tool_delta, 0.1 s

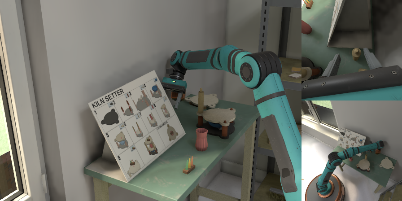R 63 689 1659, -30 75 -59, -94 -11 33, 63. Camera 789, -1 37 93, 100 3 0

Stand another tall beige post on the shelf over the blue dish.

R500502512
